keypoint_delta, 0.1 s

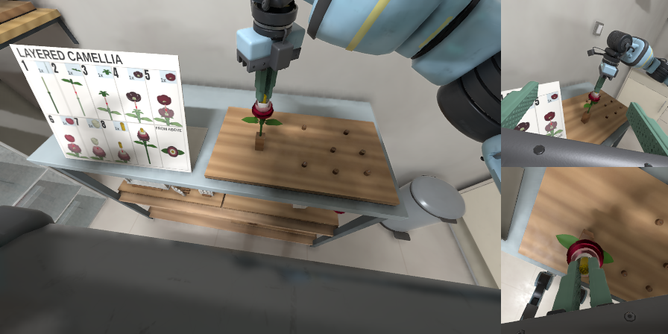R 31 233 345, -4 100 4, 86 2 50, 11. L -331 80 231, 84 7 53, 54 -7 -84, 110. Base. Camera 446, 0 85 53, 100 0 0

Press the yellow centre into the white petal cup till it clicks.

R500499500505500503495500497 L500500500
